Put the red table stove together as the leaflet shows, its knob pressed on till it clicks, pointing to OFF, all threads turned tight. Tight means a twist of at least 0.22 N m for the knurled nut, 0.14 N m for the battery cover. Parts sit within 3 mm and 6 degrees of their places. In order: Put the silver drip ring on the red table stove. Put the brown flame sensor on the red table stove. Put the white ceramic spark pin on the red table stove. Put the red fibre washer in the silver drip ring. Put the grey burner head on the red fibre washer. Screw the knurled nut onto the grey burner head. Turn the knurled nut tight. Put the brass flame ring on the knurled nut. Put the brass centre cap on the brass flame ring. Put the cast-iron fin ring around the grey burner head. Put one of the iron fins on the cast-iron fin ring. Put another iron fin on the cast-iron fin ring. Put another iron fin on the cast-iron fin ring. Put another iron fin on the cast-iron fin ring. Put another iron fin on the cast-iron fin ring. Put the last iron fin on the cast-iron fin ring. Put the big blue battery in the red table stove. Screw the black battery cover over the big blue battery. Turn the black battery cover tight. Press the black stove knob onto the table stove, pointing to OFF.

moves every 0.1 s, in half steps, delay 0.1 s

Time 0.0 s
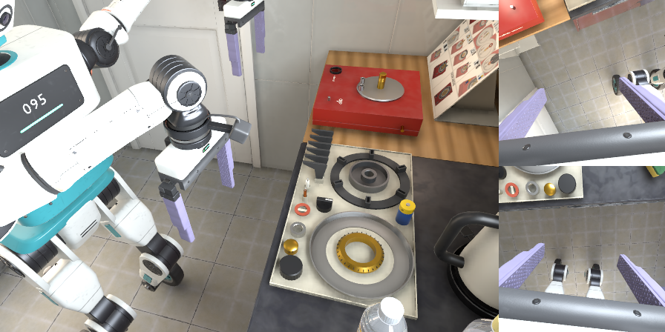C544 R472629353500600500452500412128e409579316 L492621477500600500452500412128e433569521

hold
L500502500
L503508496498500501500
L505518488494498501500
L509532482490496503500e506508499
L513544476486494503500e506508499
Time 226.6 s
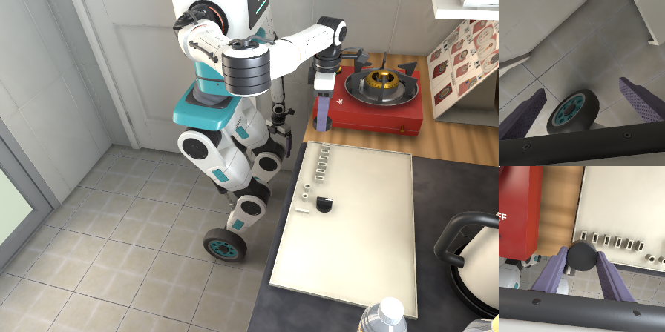C544 R542659454500600499479499402050e493581395 L514810594496600495570499428128e510667596

R531486601502460499500e583482562
R531488601502460499500
R532490598502460499500
R532492598502460499500
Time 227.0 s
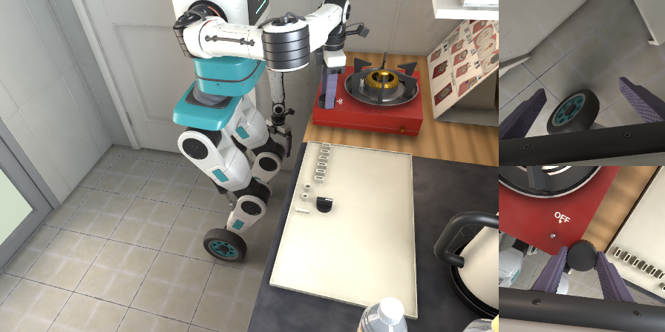C544 R548656477500600500510500400050e513578409 L514810594496600495570499428128e510667596

R531494601500460500500
R529496601499460498500e556498588
R531498601501460497500e547498588
R533498600502460499500
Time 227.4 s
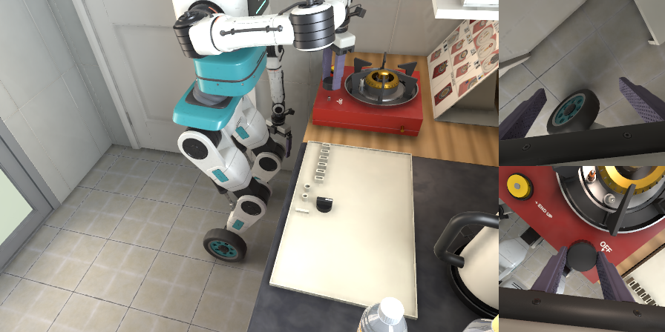C544 R555655499500600499540499408050e527578428 L514810594496600495569499428128e510667597

R533498600502462499500
R530498599502462499500
R530500594501462497500
R528502584501466497500
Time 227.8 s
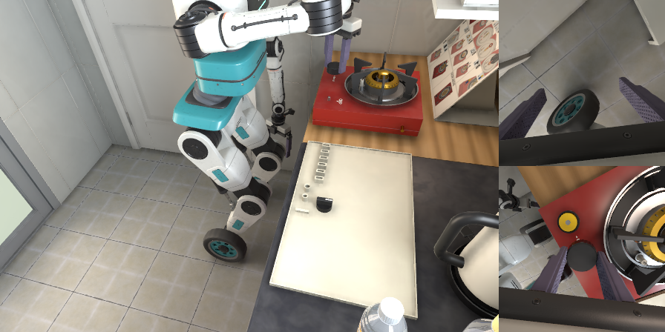C544 R563655524499600499568500427050e536580455 L514810594496600495570499428128e510667597

R519510557502476499500
R513518531502488499500
R508514512501496497500
R503506501501498497500
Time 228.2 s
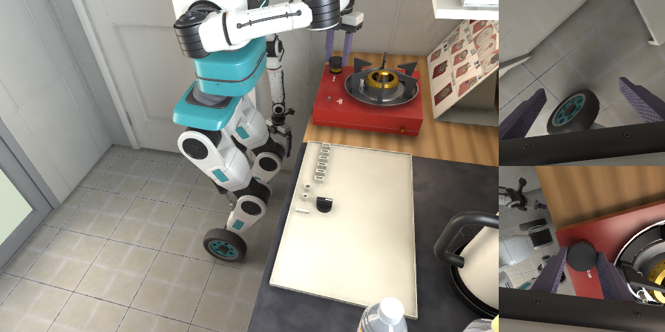C544 R566657533499600500577500436050e537583464 L514810594496600495570499428128e510667597

hold
hold
hold
hold
R500502500
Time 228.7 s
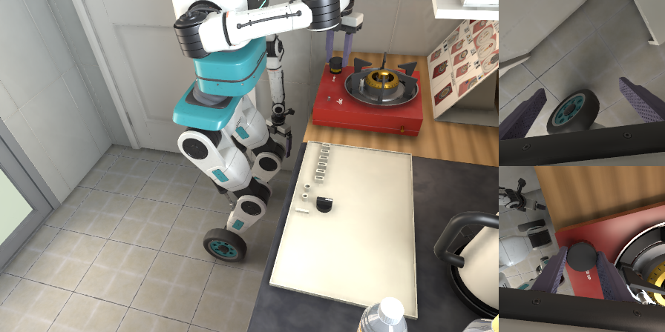C544 R566657533500600500577500436050e537583464 L514810594496600495570499428128e510667597

R500506500
R500510500
R499512498
R500510500
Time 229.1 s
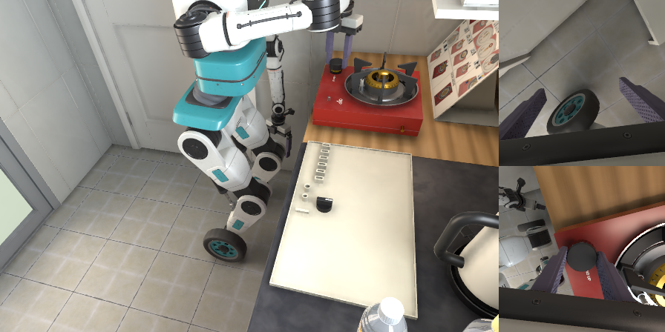C544 R566659533500600500577500436050e537584464 L514810594496600495570499428128e510667597

R500510500
R500512500
R500510500
R502504499
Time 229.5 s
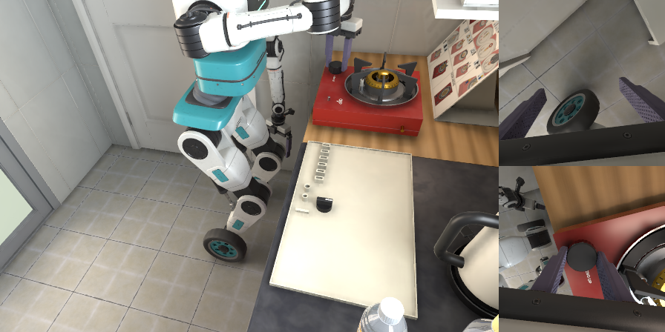C544 R566661533500600500577500436050e538585463 L514810594496600495570499428128e510667597

hold
hold
hold
R502504499500546500500
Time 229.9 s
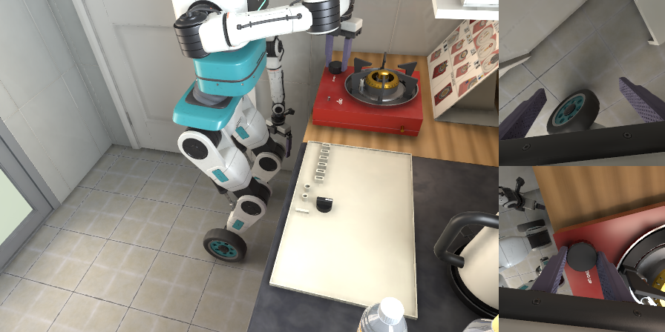C544 R566661533500600500577500436050e538585464 L514810594496600495570499428128e510667597

R502504499500590500500
R502504499500604500500
R502504499500604500500e499488503
R502504499500604500500
